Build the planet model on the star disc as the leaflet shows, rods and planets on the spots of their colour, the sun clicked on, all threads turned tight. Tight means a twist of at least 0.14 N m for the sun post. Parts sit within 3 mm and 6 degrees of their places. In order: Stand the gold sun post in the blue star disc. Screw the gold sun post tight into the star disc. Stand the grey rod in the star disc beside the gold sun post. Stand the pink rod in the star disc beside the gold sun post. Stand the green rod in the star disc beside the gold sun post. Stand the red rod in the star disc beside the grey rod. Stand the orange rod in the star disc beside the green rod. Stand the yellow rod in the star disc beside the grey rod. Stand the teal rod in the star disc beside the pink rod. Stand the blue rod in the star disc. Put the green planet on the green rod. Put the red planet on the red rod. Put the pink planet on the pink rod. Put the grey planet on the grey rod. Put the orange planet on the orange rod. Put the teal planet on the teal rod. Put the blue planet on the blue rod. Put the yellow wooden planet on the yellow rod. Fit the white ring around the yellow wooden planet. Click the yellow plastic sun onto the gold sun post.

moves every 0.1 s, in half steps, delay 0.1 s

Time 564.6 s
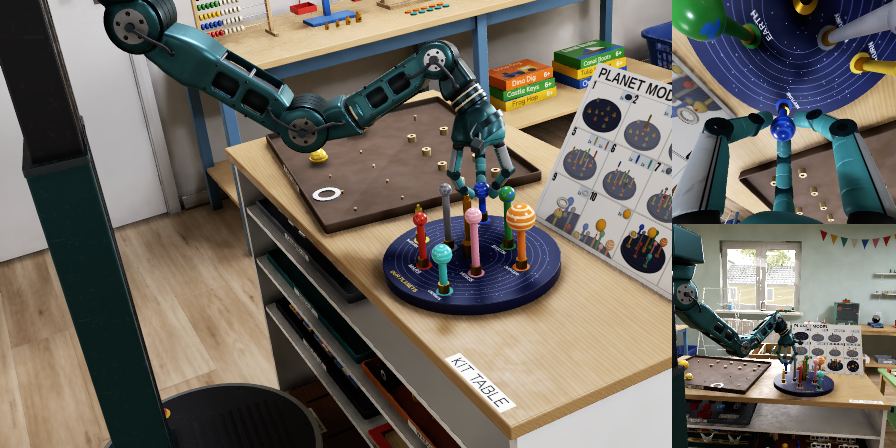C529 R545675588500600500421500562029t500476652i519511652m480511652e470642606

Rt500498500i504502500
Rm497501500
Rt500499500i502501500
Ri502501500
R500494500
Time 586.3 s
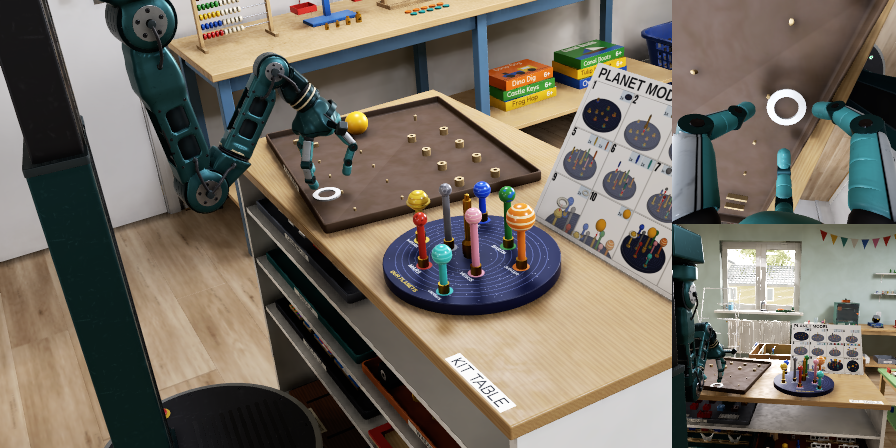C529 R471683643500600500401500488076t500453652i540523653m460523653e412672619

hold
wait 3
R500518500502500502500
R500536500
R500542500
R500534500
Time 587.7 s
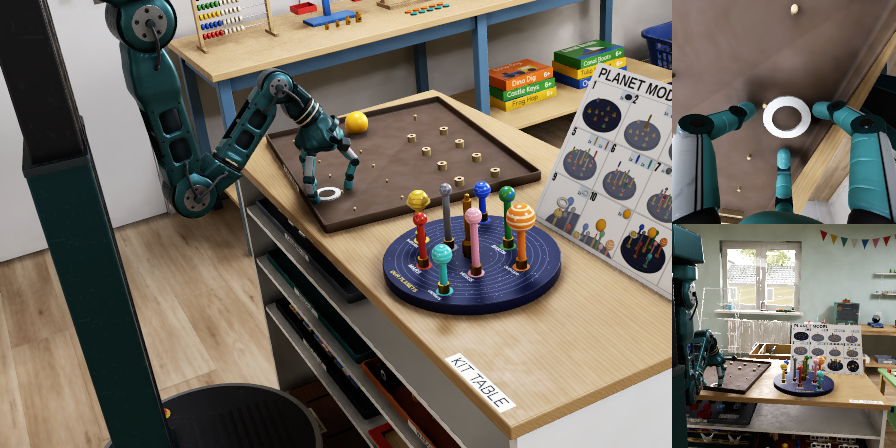C529 R471691643499600500401499488075t500455652i540523652m460523653e407673616

Rt500505500m504497500
Rt500505500i496497500m504497500
Rm505497500
Ri496497500m504498500
Ri496497500
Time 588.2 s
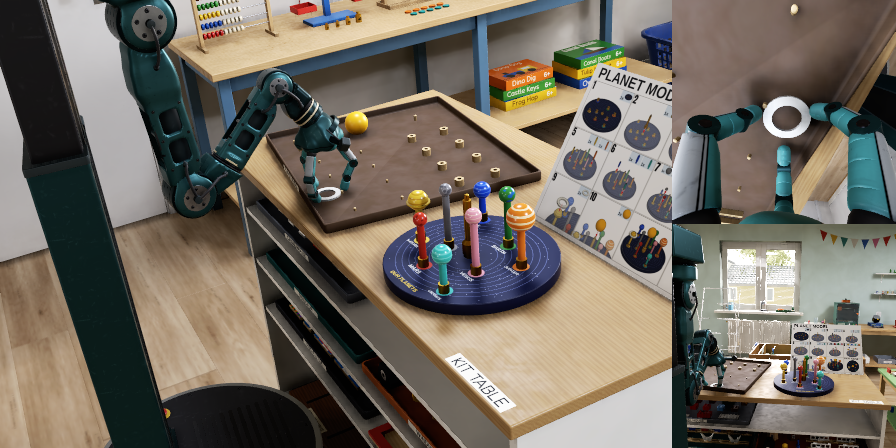C529 R471691643499600500401499488063t500462652i537521653m466520653e407673616

Rt500502499i497498499m503498499
Rt500508498i490494498m510494497
Rt500514496i484491495m516491494
Rt500514496i483490494m516491494
Rt500511498i486492496m511494497
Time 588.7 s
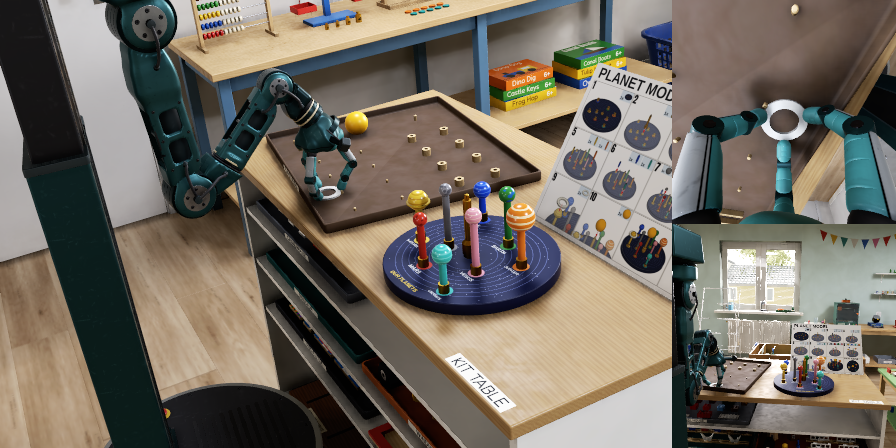C529 R471692643499600500401500488042t500471650i528516650m477513649e407673616

R500496500t500511498i487492496m511494497
R500490500t500511497i486492495m512493496
R500482500t500512496i484491494m513492494
R502472500t500513495i483490493m514492493
R507452495500506498500t500514495m515491493
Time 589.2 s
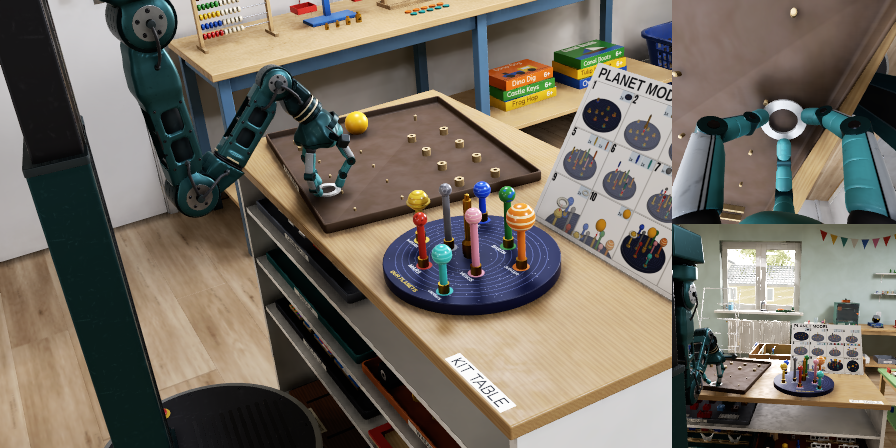C529 R471689643499600500401500488041t500471651i527516651m477513651e408673617

R517434489501512496500t500515494i481489492m516491492
R536432475503522495500t500516493i480489491m517490491
R554440461504532493500t500517493i479488490m518489490
R563454451502536492500
R565468447502538492500t500518492i477487489m520488489
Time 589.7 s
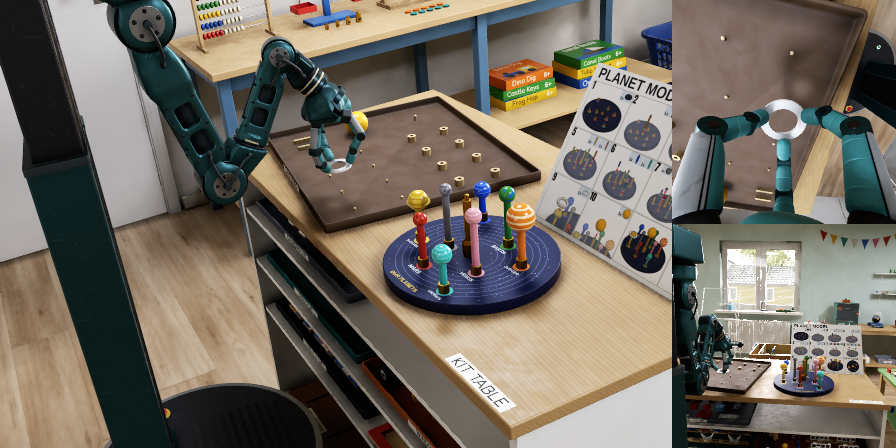C529 R480673637505600503400505507041t500471651i527516651m477513651e422671622

R564476443502538492500t500519491i476486488m521488488
R561478440501538494500t500520491i475486487m522487487
R558480435501538496500
R554482432501538496500t500522490i473485486m524486486
R551482428500538498500i472484485m525486485
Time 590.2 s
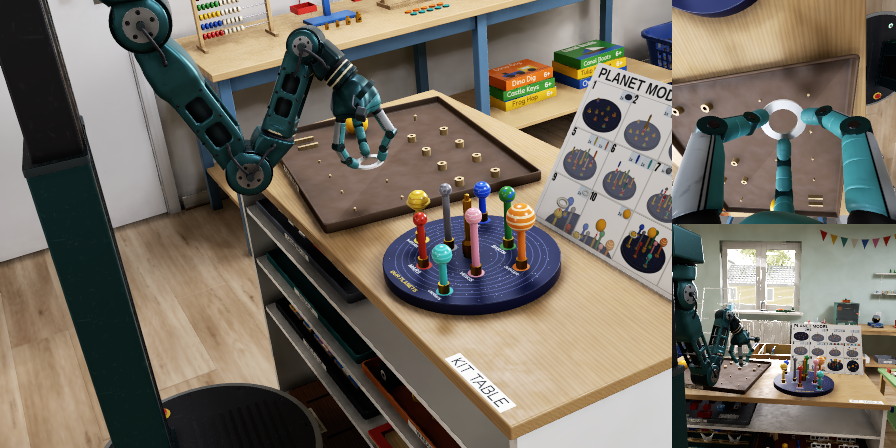C529 R496667621510599502409509541041t500471651i527516651m477513651e436666621

R546480426500538500500t500523489m526485484
R542482423500538502500t500524489i471483484m527485484
R538482423500536502500i470482483m528484483
R535482420501536504500t500526488i469482482m528484482
R531482419501538506500t500526487i468481481m529483481
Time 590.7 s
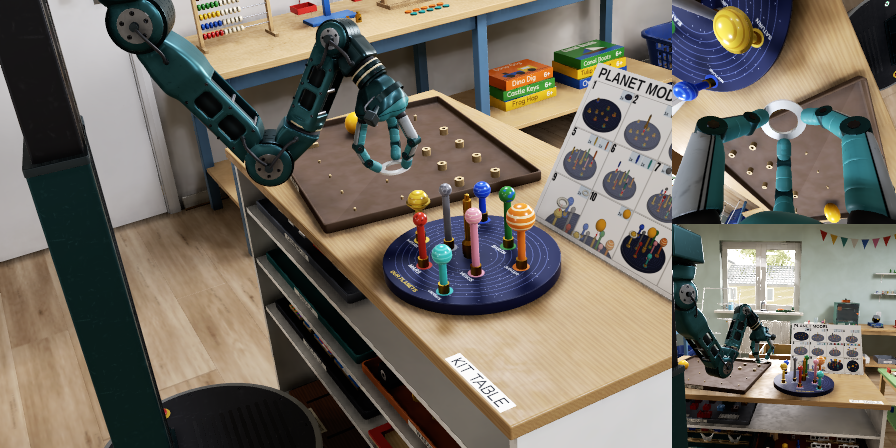C529 R508662601509600500428507569041t500471651i527516651m477513651e449660615

R529484418501538506500t500527486i467481480m530483480
R527484420502536509500
R522486429502532509500
R518488440501528506500
R512490458499520504500
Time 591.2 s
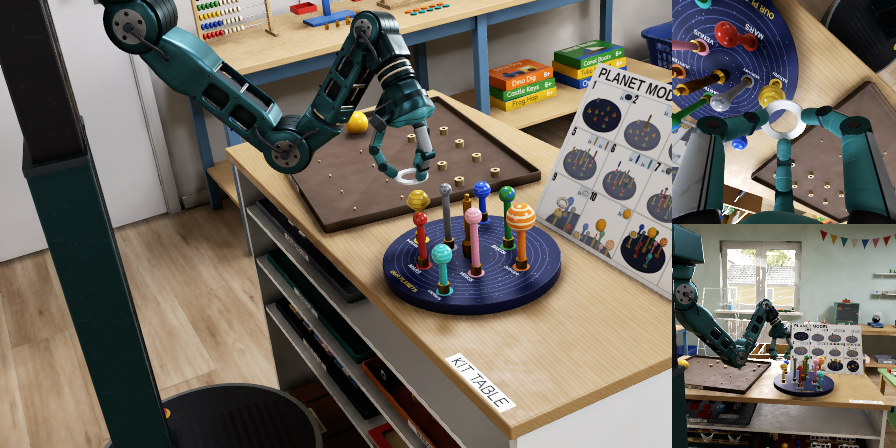C529 R514658581501600500454500589041t500471651i527516651m477513651e461650605

R506494473500512502500
hold
hold
R500498500
hold
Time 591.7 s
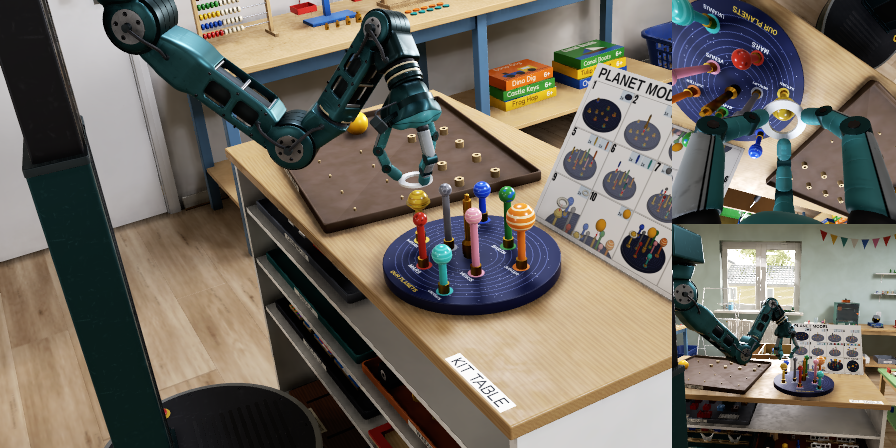C529 R516657575500600500461500592041t500471651i527516651m477513651e464647601

hold
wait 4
R501516504
R503530507
R501536504
R502532502
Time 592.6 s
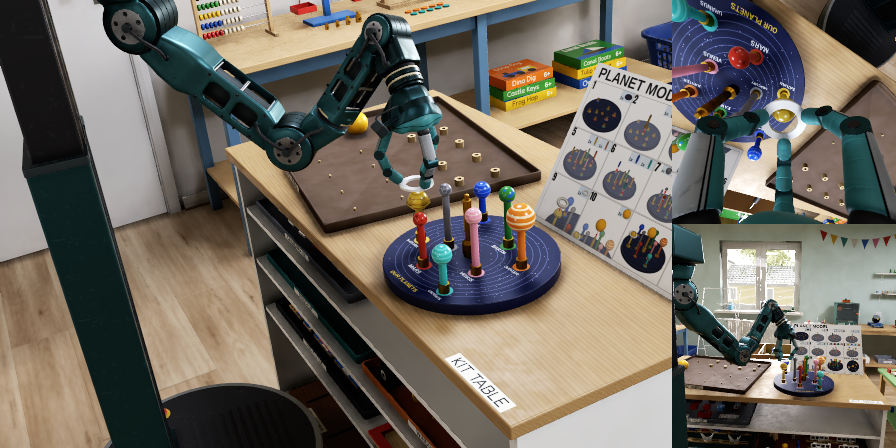C529 R516660576500600500461500592041t500471651i527516651m477513651e463648602

R500526502
R500518502
R500514500
R500514500
hold
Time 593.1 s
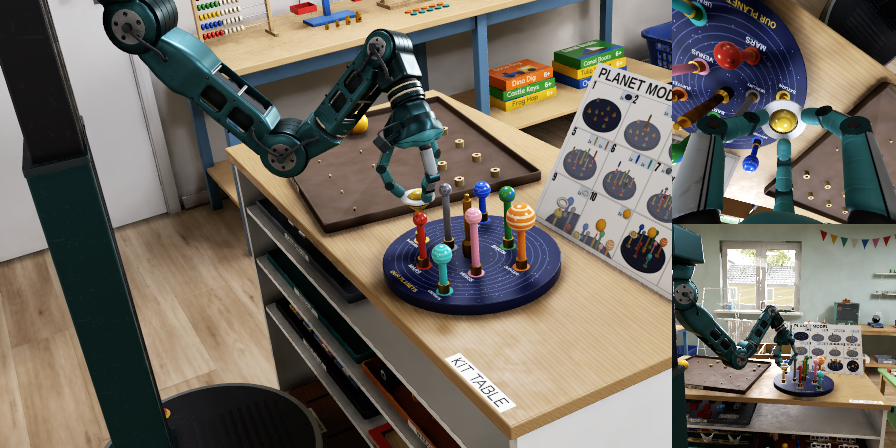C529 R516667576500600500461500592041t500471651i527516651m477513651e460651603

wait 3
R500500500
hold
Rt500525488i469482482m528484482
Rt500512495i482490492m514492493
Rt500498500i499499499m497502500
Rt500492501i505503501m490505502
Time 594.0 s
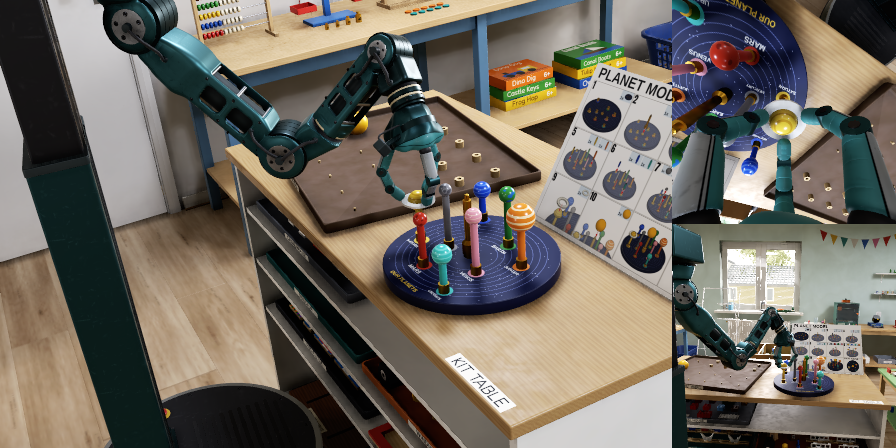C529 R516668576500600500461500592041t500471651i527516651m477513651e459652603

Rt500491501i506503501m489506502
Rt500493501
Rt500498501i502501501m497502501
hold
R500494500t500501500
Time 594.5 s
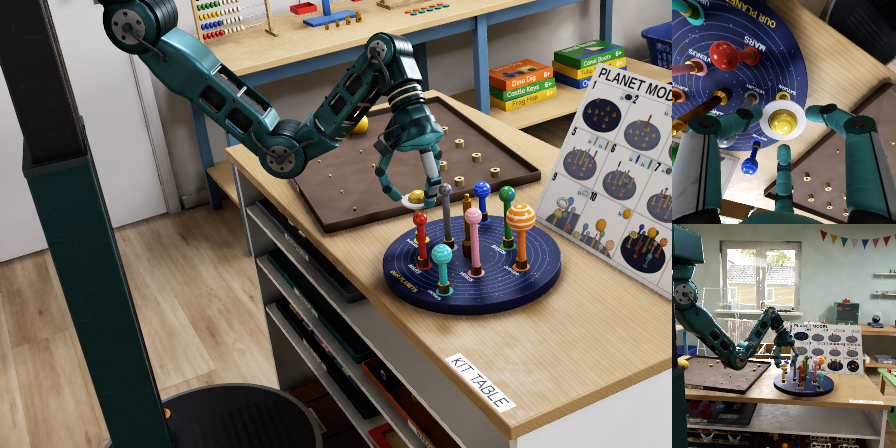C529 R516668576500600500461500592059t500462653i533519652m467519653e459652603

R500482500
R500468500
R500462502
R501466515499496496500t500494500i504503500m496502500
R500482537498490489500i505503500m495503500
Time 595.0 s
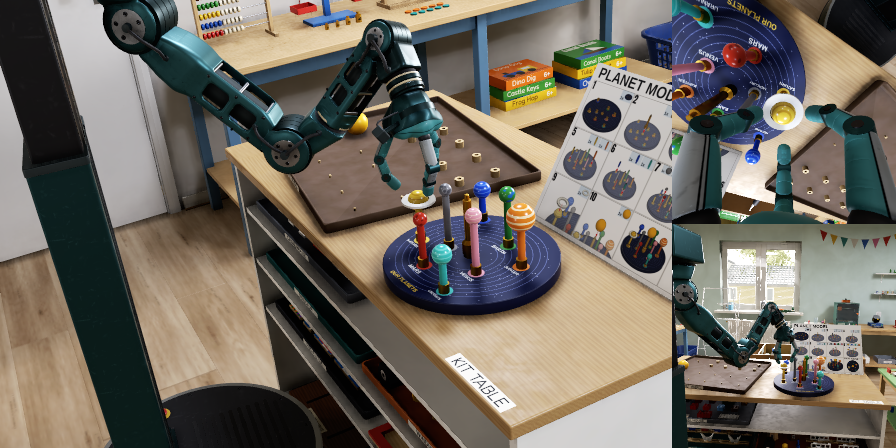C529 R516661577500600500461500592058t500463652i532519653m467519653e462649602

R501498560496484483500t500495500
R503506577493478478500
R502508589493474476500
R499508592496474474500
R499510594498472475500
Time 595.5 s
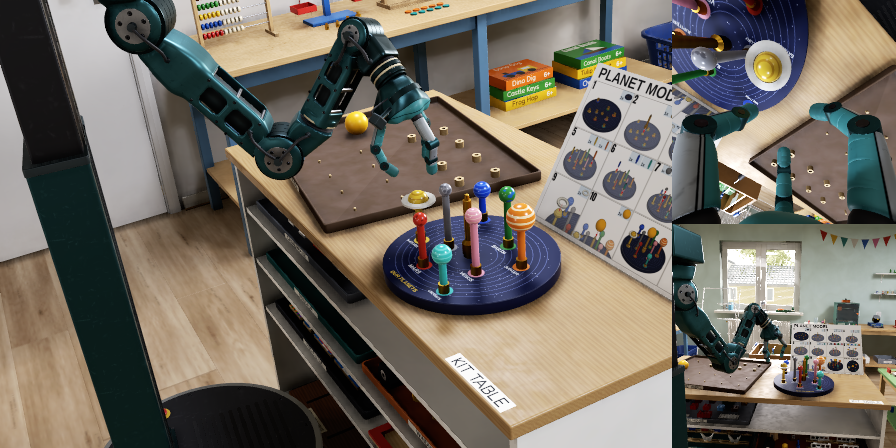C529 R517661595519598497446513583069t500457652i537521653m463522653e455656611

R499512596498472475500
R496512600498470475500
R495512603499470477500
R492512605501470480500
R492512607502470482500
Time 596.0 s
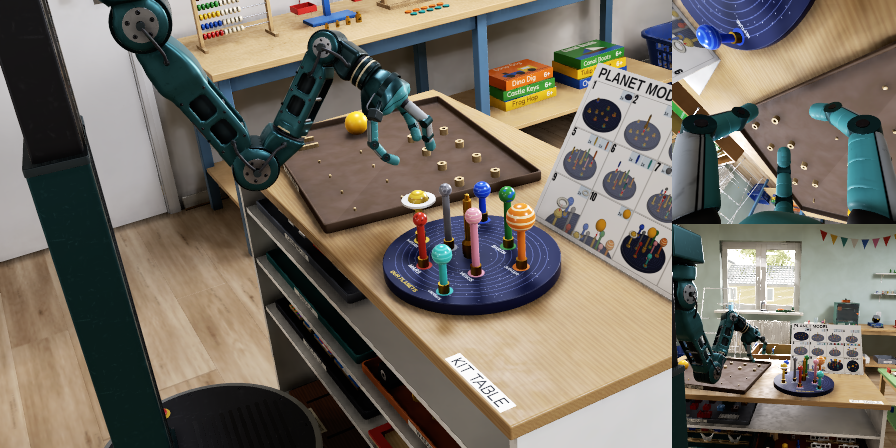C529 R517663622540592502430529566069t500457652i537521653m463522653e440665621

R488514606503468486500
R486512606503468488500
R484512605500468492500
R482512607498468498500
R480512606498468502500
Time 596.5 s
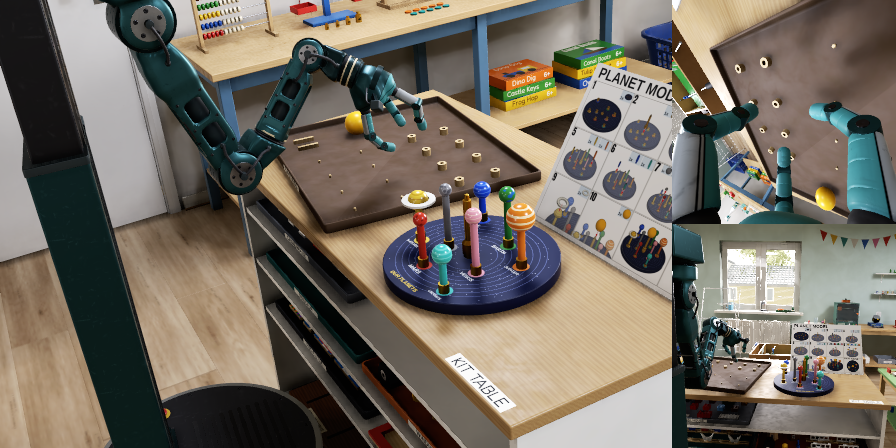C529 R513667650547587515418537544069t500457652i537521653m462522653e429668627

R478510606497470503500
R474510605496470507500
R470510604493468513500
R469510602489468514500
R469510602486468515500
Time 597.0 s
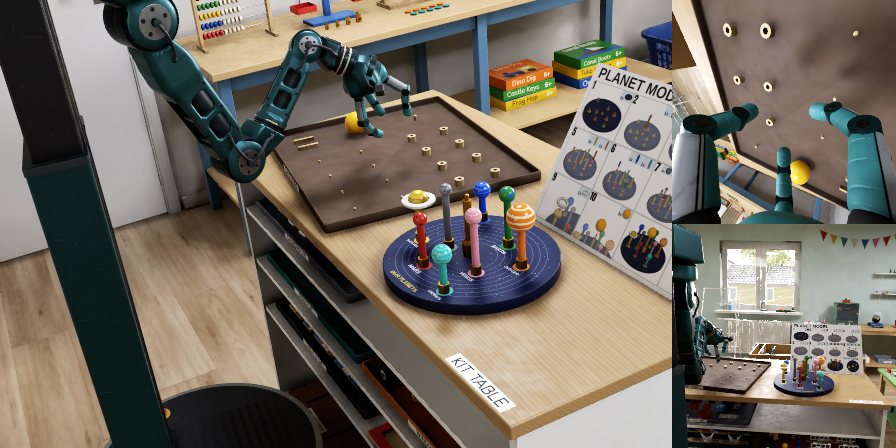C529 R506670678536591522407532517069t500457652i537521653m462522653e430666635

R467510599486470517500
R466508595485472519500
R465508590483472519500
R465508589481472518500
R466508585482474516500
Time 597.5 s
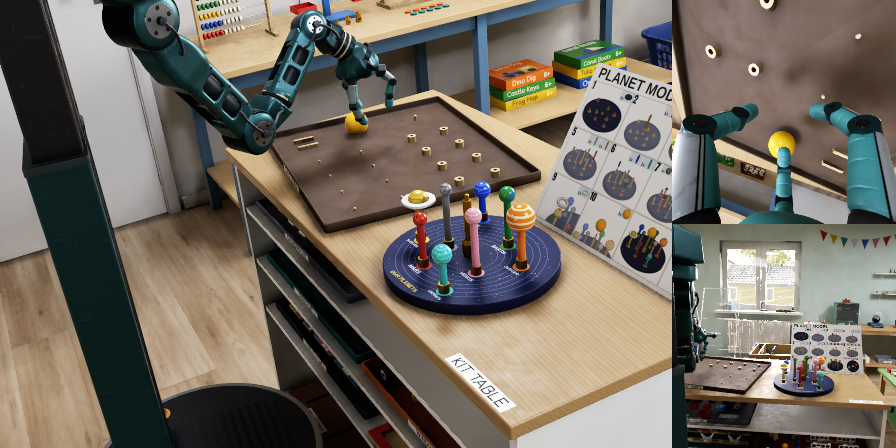C529 R497673704515598514402517487069t500457652i537521653m463522653e435658650

R470506579482476516500
R472506568484478515500
R478504550489484512500
R485504531492490506500
R492500517497494503500
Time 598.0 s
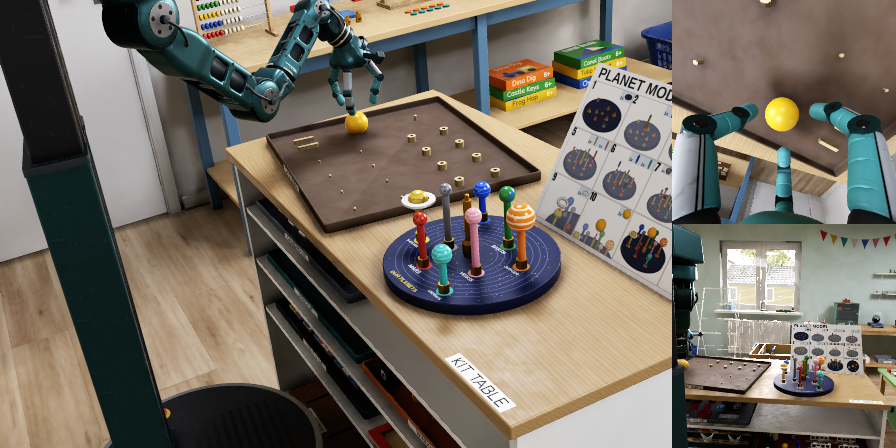C529 R489674721501600501405501468069t500457652i537521653m462522653e439647665

R496500507
R500500502
R500500500500500500500
hold
R500500500
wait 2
R502512500
R502528500
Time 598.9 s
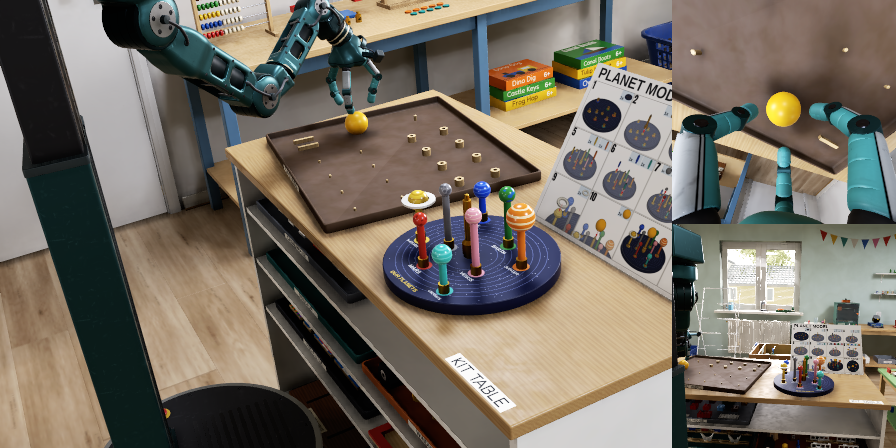C529 R488675722500600500406500466069t500457652i537521653m462522653e439645667

R500546500
R500556500
R500546500
R500530500
R500514500
